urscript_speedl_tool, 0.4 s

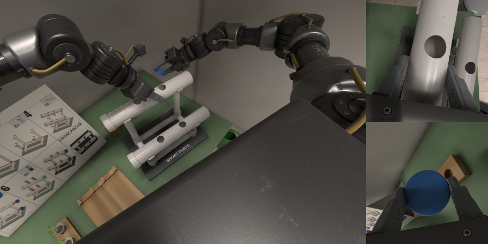R -99 508 584, -81 58 3, 55 76 35, 56. L -93 430 372, 47 84 28, 62 -9 -78, 48. Base. Head -33 59. Camera 663, 0 85 52, 100 0 0

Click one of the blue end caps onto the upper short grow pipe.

speedl(in_tool([-0.071, 0.019, -0.178, 0.34, -0.02, 0.63]), a=5) # right
rq_move(148) # right
speedl(in_tool([0.000, 0.000, 0.000, 0.00, 0.00, 0.00]), a=5) # left
rq_move(166) # left
set_base([0.000, 0.000, 0.000])
set_head([0.00, 0.00])
